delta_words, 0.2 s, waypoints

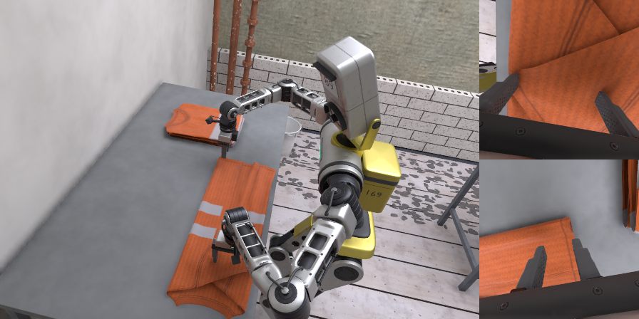R 30 914 1155, 0 100 -1, 20 1 98, 38. L 77 957 642, 5 100 -1, -98 5 20, 110. Base. Camera 1778, 6 63 77, 99 -10 0

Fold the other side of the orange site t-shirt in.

R right 12 up 1 near 9 ccw 1 L up 20 tipaway 0 close 1 B500500500
